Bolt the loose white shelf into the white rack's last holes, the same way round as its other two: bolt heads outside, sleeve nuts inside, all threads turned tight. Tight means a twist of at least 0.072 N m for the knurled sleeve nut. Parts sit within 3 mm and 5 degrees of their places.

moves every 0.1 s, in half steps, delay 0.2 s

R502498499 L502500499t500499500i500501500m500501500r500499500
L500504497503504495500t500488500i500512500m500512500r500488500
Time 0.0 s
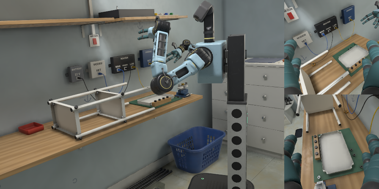C513 R549556783428546448446509583112t519434631i519566631m481566631r481434631e645566773 L512505656474524594595524521112t519566631i519434631m481434631r481566631e520561571

L498508494510510487500
L492518491521520475500t500489500i500511500m500511500r500489500
L489526486531530462500t500489500i500511500m500511500r500489500
L482534481539536450500t500489500i500511500m500511500r500489500
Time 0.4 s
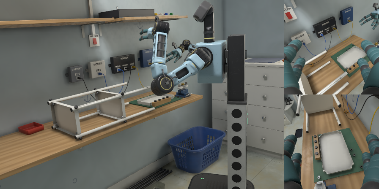C513 R549556783428546448446509583112t519434631i519566631m481566631r481434631e645566773 L512506656479521595597518517093t519554631i519445631m481445631r481555631e521564572

L480534475541538443500t500489500i500511500m500511500r500489500
L479534471540538439500t500489500i500511500m500511500r500489500
L479532465538536436500t500489500i500511500m500511500r500489500
L478532461538534433500t500489500i500511500m500511500r500489500
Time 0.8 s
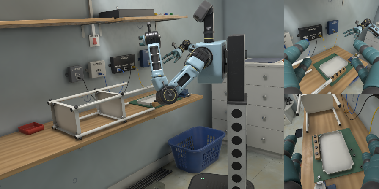C513 R549556783428546448446509583112t519434631i519566631m481566631r481434631e645566773 L509512652505501600599484496064t519539631i519459631m481459631r481541631e527581581

L476532458537532431500t500488500i500511500m500511500r500489500
L476532455535528430500t500488500i500512500m500512500r500488500
L476532452533526429500t500487500i500512500m500512500r500488500
L477530449530522426500t500488499i500513499m500513499r500487499
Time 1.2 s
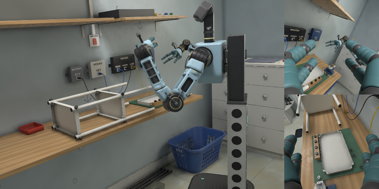C513 R549556783428546448446509583112t519434631i519566631m481566631r481434631e645566773 L506515647517480597587456476041t519527632i519470632m481470632r481530632e536591587

L477530447530520426500t500494499i500512499m500512499r500488499
L476530445530518423500t500496500i500506500m500506500r500494500
L476530445530516423500t500500501i500502500m500502500r500498500
L474530446529514422500t500491497i500511496m500511496r500489496
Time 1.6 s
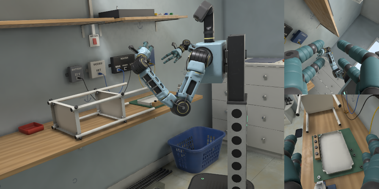C513 R549556783428546448446509583112t519434631i519566631m481566631r481434631e645566773 L501520638514456589556430457017t519516631i519483631m481483631r481517631e546598590

L471528449526512422500t500498499i500503499m500503499r500497499
L468528449526510422500t500501500i500501500m500501500r500499500
L465528451526508422500i500497502m500497502r500503502
L462526454526508422500
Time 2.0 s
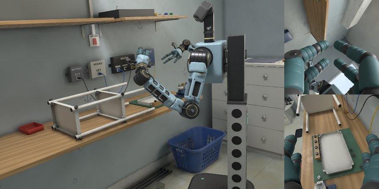C513 R549556783428546448446509583112t519434631i519566631m481566631r481434631e645566773 L497524631500443582525420445009t519513630i519487630m481487630r481513630e557602590

L457526457525506420500
L451526460525506420500
L448528462524504418500
L444530466522504420500
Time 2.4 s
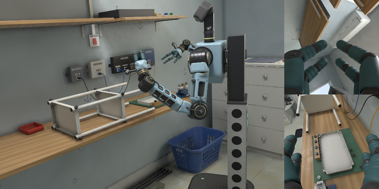C513 R549556783428546448446509583112t519434631i519566631m481566631r481434631e645566773 L488528624474438574485427434014t519515631i519485631m481485631r481515631e566603587

L440532471522502420500
L437536474522500420500
L434542476521496418500
L435548478519492419500
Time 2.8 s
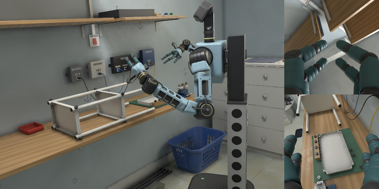C513 R549556783428546448446509583112t519434631i519566631m481566631r481434631e645566773 L478534619450447568456448427014t519515631i519485631m481485631r481515631e572600578

L439556480519488419500
L449554482517484429500
L459550485513484440500
L474536490510488458500
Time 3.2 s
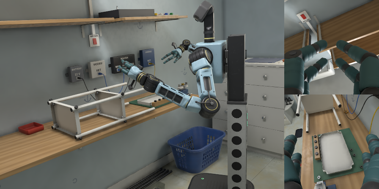C513 R549556783428546448446509583112t519434631i519566631m481566631r481434631e645566773 L468542616428466561444476420014t519515631i519485631m481485631r481515631e576589561

hold
R502500499
hold
hold
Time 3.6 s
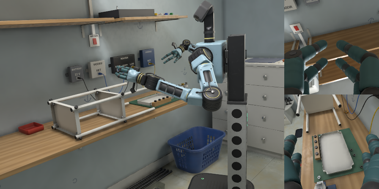C513 R549556783428546448446509583112t519434631i519566631m481566631r481434631e645566773 L465546616421475557445486418014t519515631i519485631m481485631r481515631e575577551

hold
hold
hold
hold
L503498497
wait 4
B500500497
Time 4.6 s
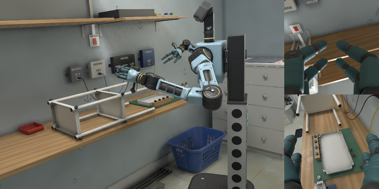C513 R549556783428546448446509583112t519434631i519566631m481566631r481434631e645566773 L466546615421475557445486418014t519515631i519485631m481485631r481515631e575577550

B500499490
B500498478
B501497467
B501497456
B501496447
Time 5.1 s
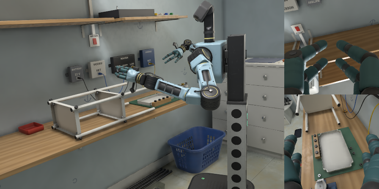C513 R556556787425546452450509586112t519434631i519566631m481566631r481434631e651566772 L464546624425475561441486421014t519515631i519485631m481485631r481515631e570577553

B501496438
R503498497 B501495431
B501495425
B501494420
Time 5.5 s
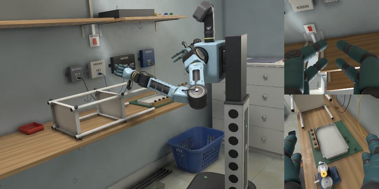C513 R576556795419546463463509592112t519434631i519566631m481566631r481434631e670566765 L461546647434475571430486430014t519515631i519485631m481485631r481515631e553577563

B501494417
B501493415
B501493416
B501494417
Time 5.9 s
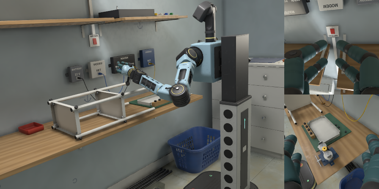C513 R609556802413546482485509598112t519434631i519566631m481566631r481434631e695566751 L464546684452475584416486448014t519515631i519485631m481485631r481515631e534577582

B501494420
B501495424
B501495431
B500495438
